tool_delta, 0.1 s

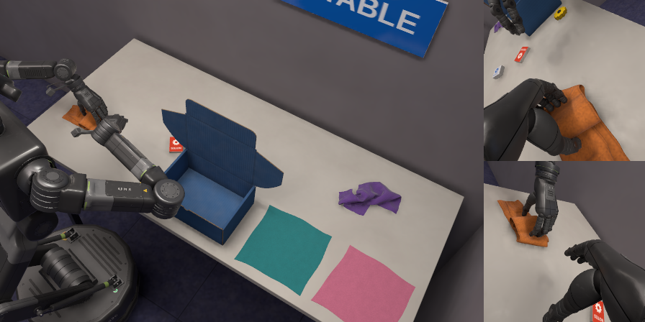R -410 1374 1106, -1 99 14, -6 -14 99, 96, tips 15 -12 123, 21 106 124, 4 107 125, -13 107 122, -28 104 102. L -543 1468 1274, -5 100 4, -83 -7 55, 64, tips 15 -7 125, 21 -86 125, 4 -86 125, -13 -85 122, -27 -87 109. Base. Camera 2297, 3 81 59, 100 -4 0

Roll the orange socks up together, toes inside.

R500500500t500501500i500500500m500500500r500500500l500500500 L500503500500500500493t500497500i500505500m500505500r500504500l500504500 B500500500
